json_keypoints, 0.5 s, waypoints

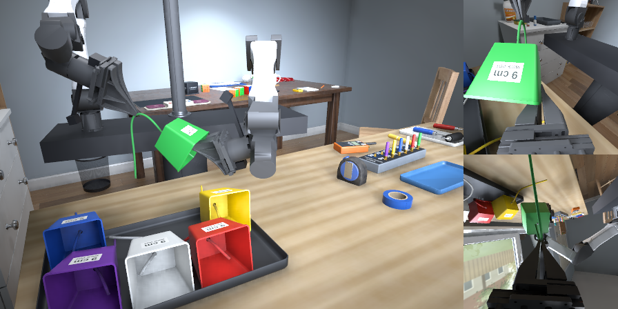R 388 -162 219, 28 85 -45, -88 42 24, 2. L 406 -30 127, -47 -83 -31, -88 44 15, 1. Camera 1145 -143 364, -90 26 -34, 29 96 -3
{"right": {"points": [354.5, -263.7, 272.8, 397.5, -166.5, 216.0, 378.3, -157.4, 221.3]}, "left": {"points": [462.1, 69.8, 164.1, 397.0, -25.2, 128.9, 415.5, -34.5, 125.8]}}

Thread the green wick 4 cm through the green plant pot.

{"right": {"points": [354.1, -263.8, 272.5, 396.2, -166.2, 215.8, 378.7, -157.9, 220.7]}, "left": {"points": [462.1, 70.4, 164.2, 397.4, -24.9, 129.0, 415.1, -33.7, 126.0]}}
